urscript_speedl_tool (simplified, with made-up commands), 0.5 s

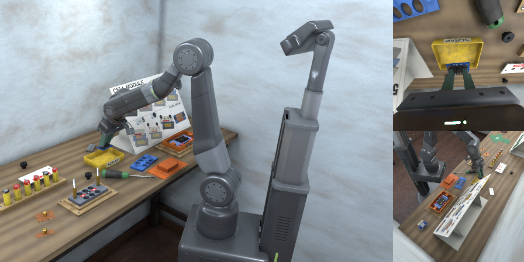R -311 678 1316, -36 91 22, -52 0 -85, 21. Base. Camera 1587, 3 41 91, 100 -8 0

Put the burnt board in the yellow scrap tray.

speedl(in_tool([0.003, 0.003, 0.010, 0.00, 0.00, 0.00]), a=5)
rq_move(255)
set_base([0.000, 0.000, 0.000])
